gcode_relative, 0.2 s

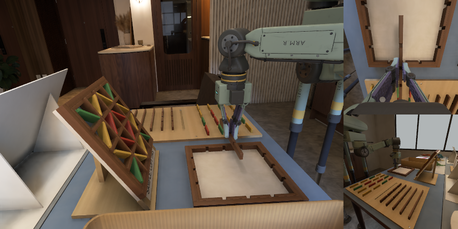R 592 36 72, 0 -1 -100, 95 -31 0, 7. Base. Camera 915 489 354, -28 -88 -38, -94 33 -5

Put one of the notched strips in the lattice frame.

G91 G1 X-4.3 Y43.7 Z-2.0 A0.0 B0.0 C0.0 S0.0
